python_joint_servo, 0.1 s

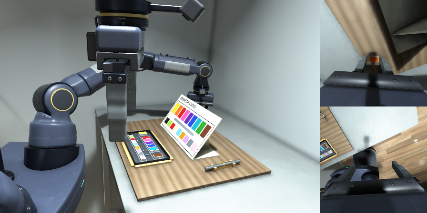R joints -37 -2 -14 97 -19 93 23, 340 -200 288, 0 0 -100, 0 -100 0, 110. L joints 43 56 50 53 -60 83 -105, 576 461 30, 0 -1 -100, -98 20 0, 41. Torso joints 429. Base. Camera 385 -518 406, 2 95 -31, 100 -1 4
right.servo_j([-0.638, -0.030, -0.241, 1.688, -0.330, 1.621, 0.404])
right.gripper.move(0.110)
left.servo_j([0.752, 0.982, 0.878, 0.928, -1.044, 1.454, -1.826])
left.gripper.move(0.041)
torso.move(0.429)
base.move(0.000, 0.000, 0.000)

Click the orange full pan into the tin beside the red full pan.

left.servo_j([0.751, 0.978, 0.874, 0.939, -1.052, 1.448, -1.826])
left.gripper.move(0.001)
